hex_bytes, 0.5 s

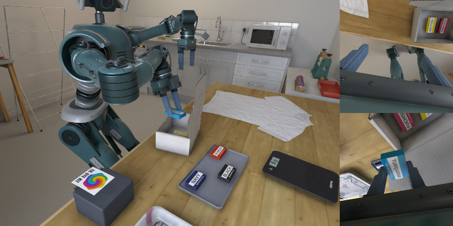R 27 321 688, 33 91 -26, 64 -1 77, 41. L 89 219 982, 4 100 -6, -49 -4 -87, 110. Base. Camera 506, 1 44 90, 100 -3 0

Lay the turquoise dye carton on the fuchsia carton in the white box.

AAF9F0C126AD8C4439A61800800800800800800000800800800
